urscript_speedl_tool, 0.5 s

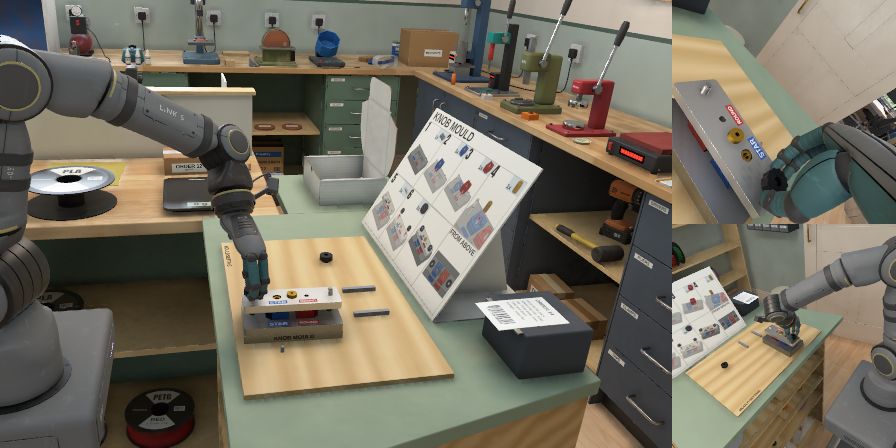R -102 458 815, 0 100 1, 40 0 -92, 19, tips 13 23 104, 20 55 105, 6 55 105. Base. Camera 1398, 2 39 92, 100 -5 0

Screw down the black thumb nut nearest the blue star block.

speedl(in_tool([0.002, 0.000, 0.001, 0.01, 0.00, 1.03]), a=5)
rq_move(242)
set_thumb([-0.001, -0.010, 0.004])
set_index([0.001, 0.005, 0.001])
set_middle([-0.001, 0.005, 0.002])
set_base([0.000, 0.000, 0.000])
